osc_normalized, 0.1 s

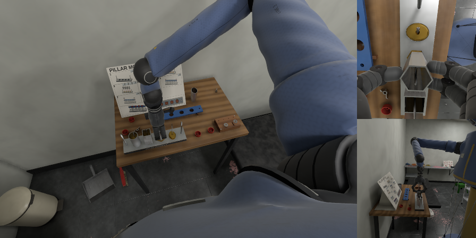R 561 -104 95, -1 0 -100, -99 15 1, 37, tips 0 -34 159, 15 26 160, -15 26 161. Head -22 53. Camera 126 -34 783, 55 -22 -81, -38 -92 0

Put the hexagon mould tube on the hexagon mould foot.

[-0.003, 0.000, -0.015, 0.000, 0.000, 0.000, 0.71, 0.000, 0.000, 0.000, 0.000, 0.000, 0.000, 0.000, 0.000, 0.000, 0.000, 0.000]
